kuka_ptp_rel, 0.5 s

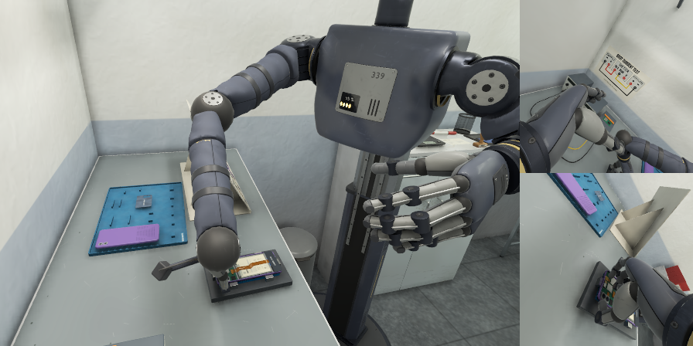R joints 74 2 -114 55 -83 104 -10, 467 -93 29, -24 3 -97, -47 -88 9, 31, tips 16 15 108, 16 79 108, 6 43 75, -10 40 66, -21 39 60. L joints 3 44 13 139 58 -57 83, 471 201 385, 35 -88 -32, -93 -37 -1, 96, tips 15 12 123, 21 -106 124, 4 -106 125, -13 -107 122, -28 -104 102. Torso joints 814. Base. Camera 805 311 555, -67 -60 -45, -69 73 5

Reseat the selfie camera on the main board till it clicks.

R: PTP_REL {A1 0.58, A2 2.70, A3 0.65, A4 4.20, A5 -0.30, A6 -2.40, A7 1.46}
R: GRIP(30.9)
L: PTP_REL {A1 0.12, A2 -0.02, A3 -0.13, A4 0.08, A5 -0.16, A6 -0.09, A7 0.14}
